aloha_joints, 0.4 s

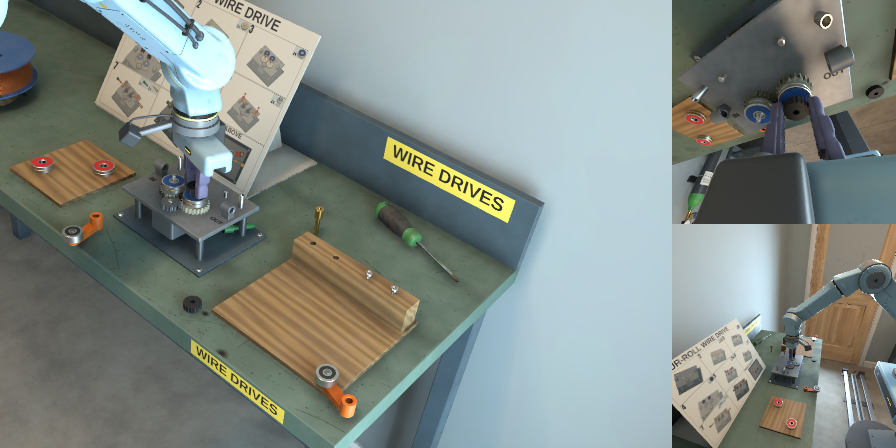R joints -10 45 -8 89 -6 55 0, 630 54 95, -1 1 -100, -27 -96 0, 24. Torso joints 521. Base. Camera -1 -619 707, 68 44 -59, 62 -77 14
[-0.182, 0.791, -0.142, 1.547, -0.111, 0.967, -0.008, 0.34, 0.521, 0.000, 0.000, 0.000]

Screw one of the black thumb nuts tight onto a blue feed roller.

[-0.315, 0.840, -0.387, 1.512, 0.098, 1.037, 0.684, 0.00, 0.520, 0.000, 0.000, 0.000]
